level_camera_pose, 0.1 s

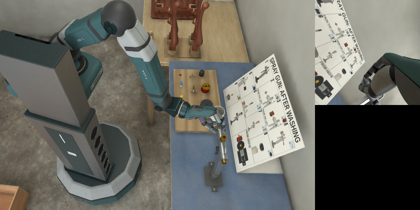R 250 844 451, 63 58 -52, 68 -74 -1, 6, tips 15 32 123, 16 62 125, 7 45 63. Base. Camera 1831, 2 83 55, 100 -2 0
R562711363563558448568426499006t500500500i500500500m500500500 B500500500

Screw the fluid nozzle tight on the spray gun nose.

R562711362572546448554416499000t503524490i505475489
